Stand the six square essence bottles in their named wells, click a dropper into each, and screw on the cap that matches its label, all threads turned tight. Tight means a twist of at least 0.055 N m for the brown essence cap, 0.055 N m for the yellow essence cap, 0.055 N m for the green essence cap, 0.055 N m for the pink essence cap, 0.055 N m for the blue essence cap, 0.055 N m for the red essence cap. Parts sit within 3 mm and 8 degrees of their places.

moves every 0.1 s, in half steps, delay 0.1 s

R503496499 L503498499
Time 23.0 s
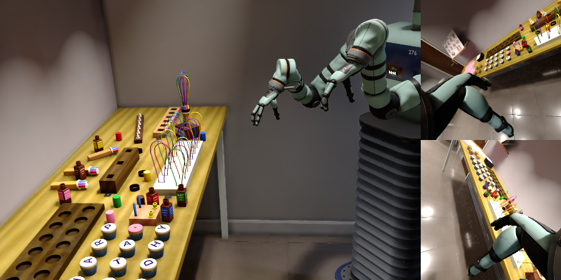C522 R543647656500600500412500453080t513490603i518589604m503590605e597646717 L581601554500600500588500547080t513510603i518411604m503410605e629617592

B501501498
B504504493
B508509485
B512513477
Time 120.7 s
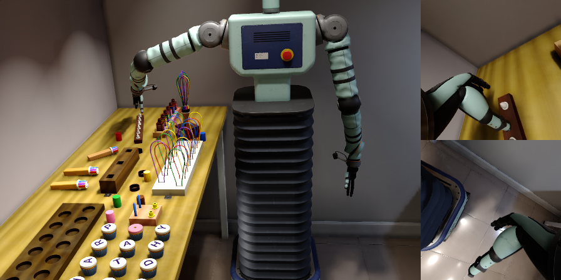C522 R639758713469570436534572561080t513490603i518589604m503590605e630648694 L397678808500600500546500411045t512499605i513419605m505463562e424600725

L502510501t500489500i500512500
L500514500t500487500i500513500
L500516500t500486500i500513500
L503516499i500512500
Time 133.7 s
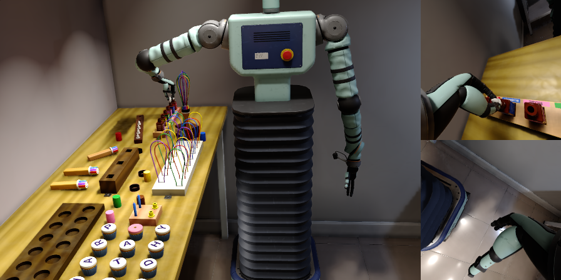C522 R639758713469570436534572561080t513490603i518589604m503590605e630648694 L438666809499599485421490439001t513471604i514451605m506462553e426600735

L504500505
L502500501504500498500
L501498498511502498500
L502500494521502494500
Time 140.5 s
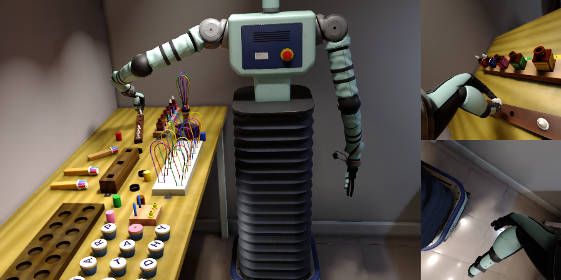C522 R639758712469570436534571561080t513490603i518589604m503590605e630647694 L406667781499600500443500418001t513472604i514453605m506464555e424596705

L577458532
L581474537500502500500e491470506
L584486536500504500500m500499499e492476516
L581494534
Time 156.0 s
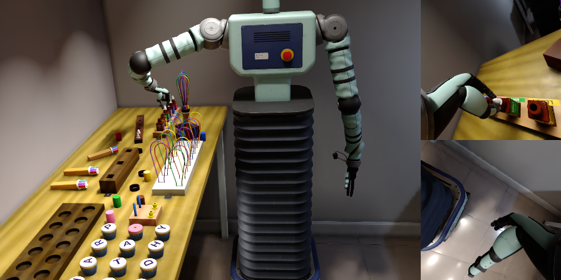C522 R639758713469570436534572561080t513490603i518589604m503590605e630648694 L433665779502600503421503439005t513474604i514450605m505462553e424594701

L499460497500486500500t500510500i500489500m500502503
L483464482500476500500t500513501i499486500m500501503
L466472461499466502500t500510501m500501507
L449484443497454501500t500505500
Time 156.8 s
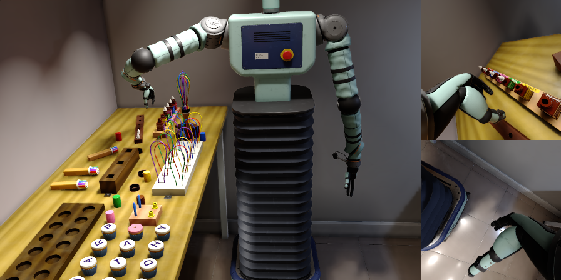C522 R639758712469570436534571561080t513490603i518589604m503590605e630648694 L414659759500600502472502404026t513487605i513434605m505464562e434591675

L444544439497438501500e561570454
L459558456497438501500e548558474
L473566472497442501500e534544489
L486556488497454501500e523536498
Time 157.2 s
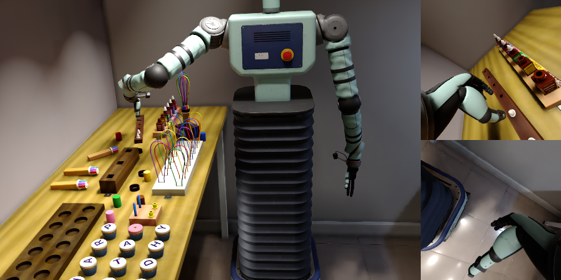C522 R639758712469570436534571561080t513490603i518589604m503590605e630648694 L404671748500600501519501402026t513488605i513434605m505464562e444604668

L497540498497468501500
L502520501500484500500
L503506502
L503498502499500502500
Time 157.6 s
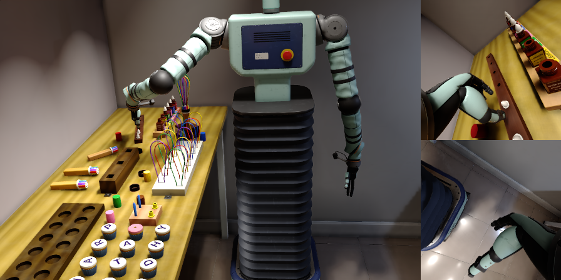C522 R639758712469570436534571561080t513490603i518589604m503590605e630648693 L404677748500600501533500406026t513488605i513434605m505464562e447608668

hold
L501498503
hold
L502500504t500496500i500503500
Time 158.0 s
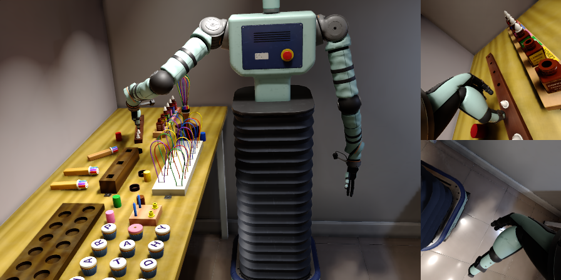C522 R639758712469570436534571561080t513490603i518589604m503590605e630648694 L404677748500600500533500406026t513488605i513434605m505464562e447608668

L503512507t500491500i500508500
L503524507t500487500i500512500
L503528507t500488500i500512500
L501524506t500496500i500506500
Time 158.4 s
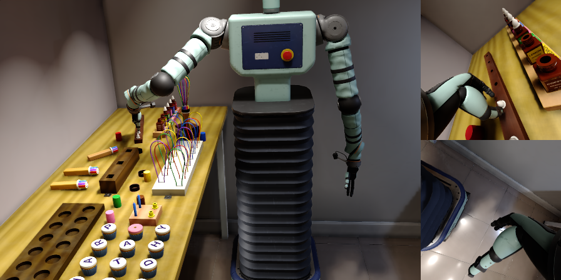C522 R639758712469570436534571561080t513490603i518589604m503590605e630648694 L404681748500600500533500406012t513478605i513443606m505464562e447610669

L501514503t501495498i501506498
L502506501t501490497i502510497m500500498
Lt501487496i502512496m500500497
Lt501490497
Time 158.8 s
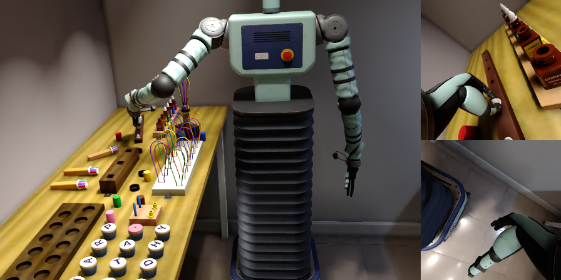C522 R639758712469570436534571561080t513490603i518589604m503590605e630648694 L404684749500600500533500406001t513471604i514451604m505464560e448613671

L502496501m500500497
L502492501
L501482503m500500497
L501470503
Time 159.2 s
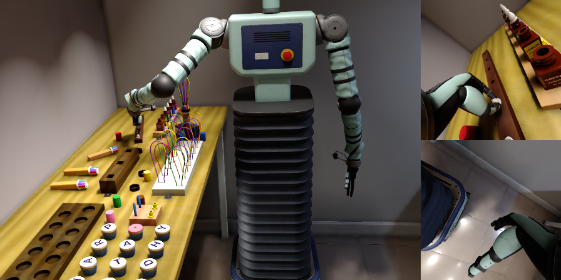C522 R639758712469570436534571561080t513490603i518589604m503590605e630648694 L404683749500600500533500406001t513471604i514451604m505464557e447612671

L505450503500506500500
L513434506500514500500m500500498
L531424515500524500500
L551424529498530499500e489468491
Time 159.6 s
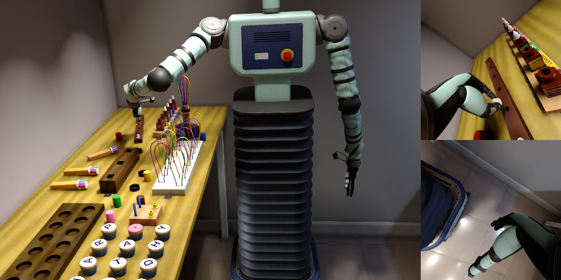C522 R639758712469570436534571561080t513490603i518589604m503590605e630648694 L407670750499600500523500403001t513471604i514451604m506463555e444602667

L570440539498530499500m500499498e501498498
L583462545501530498500e497502505
L583482545501530498500e491506513
L575498542500530500500e488512521
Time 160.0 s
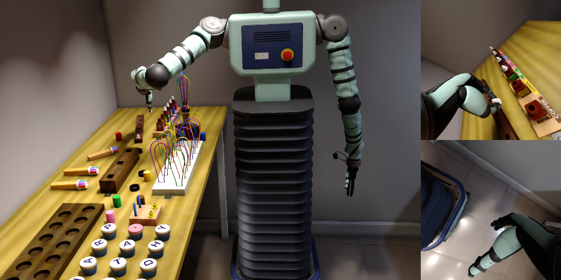C522 R639758712469570436534571561080t513490603i518589604m503590605e630648694 L423661759500600500500500400002t513471604i514451604m506463553e443602668

L556510532500524500500
L536514519499516497500
L518508509
L505502503500502500500
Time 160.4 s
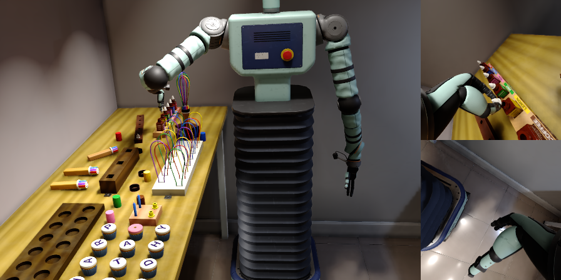C522 R639758712469570436534571561080t513490603i518589604m503590605e630647694 L432663763500600500488500401002t513471604i514451604m506462553e442604671

hold
hold
L499502502489500491500
L498506503478500486500
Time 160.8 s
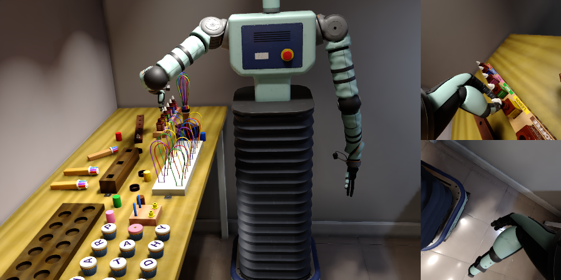C522 R639758712469570436534571561080t513490603i518589604m503590605e630647694 L432664763503600496487497401002t513471604i514451604m506462553e440603673

L496506507477500487500
L496502509481500490500
L499500509
L499500504
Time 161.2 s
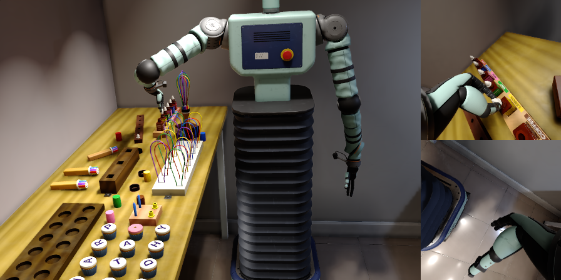C522 R639758712469570436534572561080t513490603i518589604m503590605e630647694 L431666764510598483486485402002t513471604i514451604m506462553e434600680

L502500501503500502500
L503500499508500506500
L505500496518500509500
L504502493523500513500
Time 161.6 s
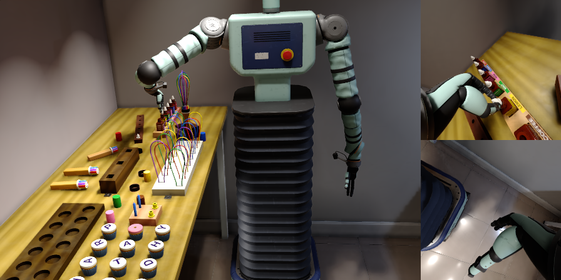C522 R639758712469570436534571561080t513490603i518589604m503590605e630647694 L431666764508599488487489401002t513471604i514451604m506462553e435601679

L503500495516500508500
hold
hold
hold
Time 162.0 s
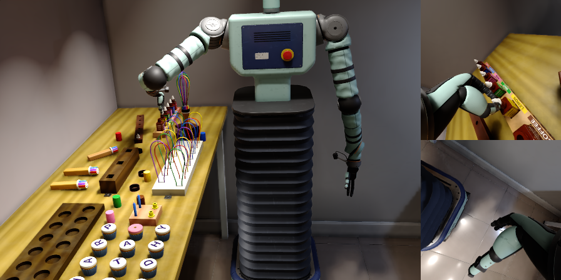C522 R639758712469570436534571561080t513490603i518589604m503590605e630647694 L431667764503600498487498401002t513471604i514451604m506462553e440605674

hold
L502498501
hold
L502498501
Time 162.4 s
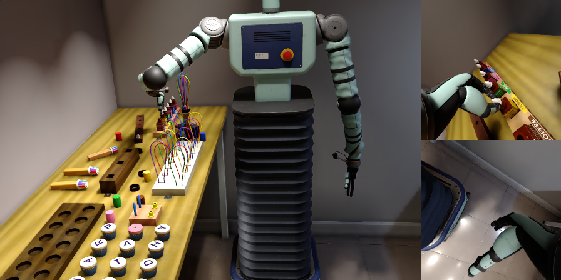C522 R639758712469570436534571561080t513490603i518589604m503590605e630647694 L431667764503600498487498401002t513471604i514451604m506462553e440605674

hold
hold
L501502498505500503500
L502508497508500506500
L504516498507500504500
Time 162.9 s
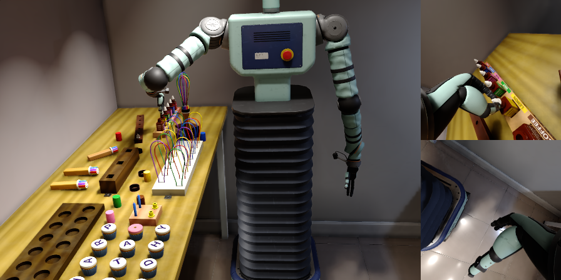C522 R639758712469570436534571561080t513490603i518589604m503590605e630647694 L431668763502600500487500401002t513471604i514451604m506462553e441606673

L503522499
L502526501
L500530500
L498532499
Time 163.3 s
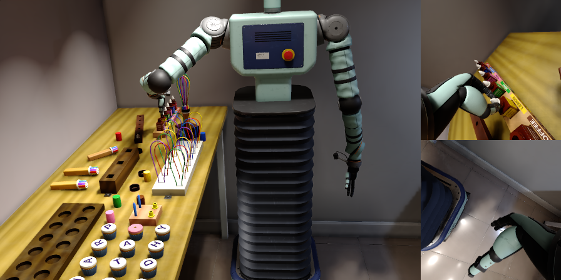C522 R640759712469570436534571561080t513490603i518589604m503590605e630647694 L432669763500600503487503401001t512471603i514452604m506462553e444608672

L498528499
L498518499
L498504499
L497494501e502500497
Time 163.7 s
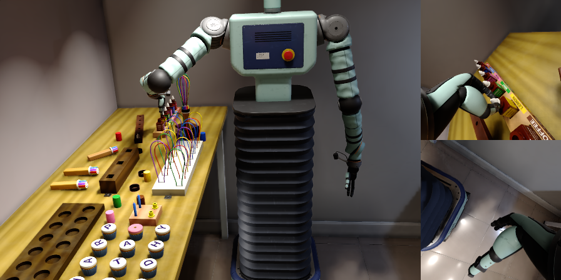C522 R639758712469570436534572561080t513490603i518589604m503590605e630648694 L432669763500600502487502401001t512471603i513451604m506462553e443607672

L499486502
L502486501
hold
hold
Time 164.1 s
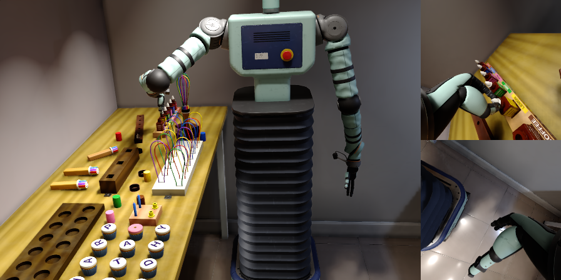C522 R639758712469570436534571561080t513490603i518589604m503590605e630648694 L431667763500600502487502401002t513471603i514451604m506463553e443607671

L502496501
hold
hold
L502502501t500495499i500505499
L502508501t500499500i500501500
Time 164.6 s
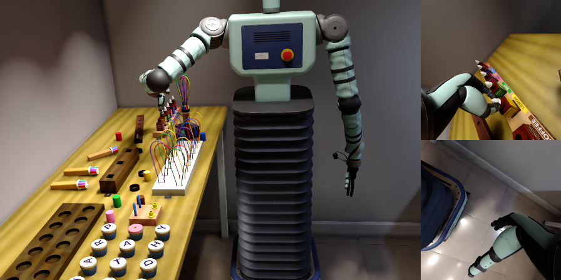C522 R639758712469570436534571561080t513490603i518589604m503590605e630648694 L431667763500600502487502401002t513471603i514451604m506463553e444607671

Lt500501500i500499500
L502496501t500502500i500499500
L502482501t500502500i500498500
L501468503t500503500i500497500
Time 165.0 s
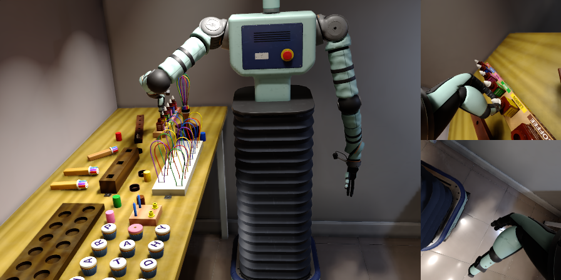C522 R639758712469570436534571561080t513490603i518589604m503590605e630648694 L431668763500600502487502401005t512473604i513449605m506463553e443607671

L501462503500502500500t500509500i500490500m500500503
L500460500500506500500t500512500i499487500
L485464483500508500500m500500505
L468472465500508500500t501507500i500494500m500500505e513488477
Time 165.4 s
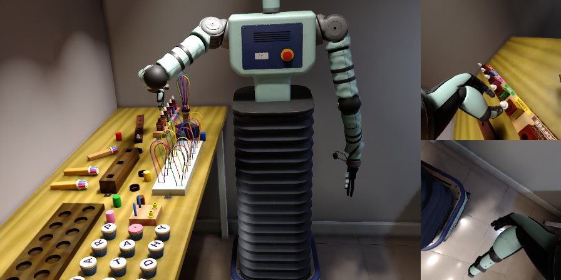C522 R639758712469570436534571561080t513490603i518589604m503590605e630648694 L431660762500600502484502401019t512482604i513438605m506463555e441600669

L454484446498510499500i500497500m500500505e533520476
L444496432497514501500t500502501m500501504e533522479
L439506429499516502500e520508484
L440516431500514500500e508500491
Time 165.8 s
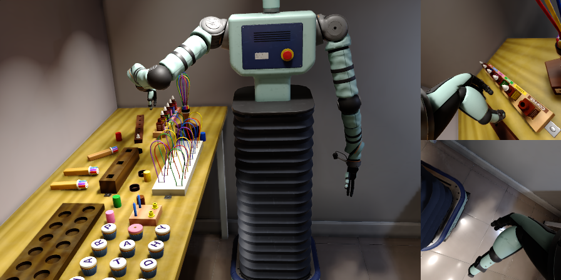C522 R639758712469570436534571561080t513490603i518589604m503590605e630647694 L420657749500600502475502403026t513488604i513434605m506463561e447603665

L442532435497514501500e503510502
L449546443497514501500e499518512
L463558459497514501500e498526521
L477564473496514502500
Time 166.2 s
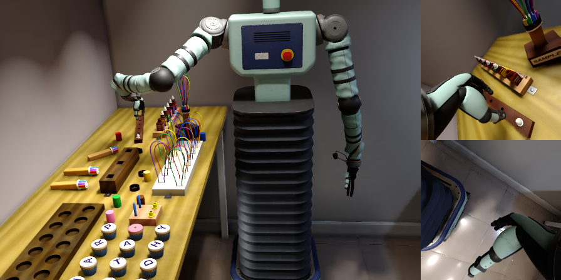C522 R639758712469570436534571561080t513490603i518589604m503590605e630648694 L408666735501600501464502407026t513488605i513434605m506464562e447607667

L491552489498512503500
L497536498499508502500
L500516500
L503502502
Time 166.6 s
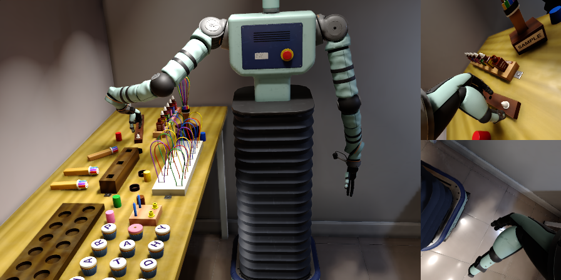C522 R639758712469570436534571561080t513490603i518589604m503590605e630647694 L405677733501600501457501410026t513488605i513434605m506464562e447612671

L503498502
hold
L502498504t500496500i500503501
L504510508t500491500i500508501
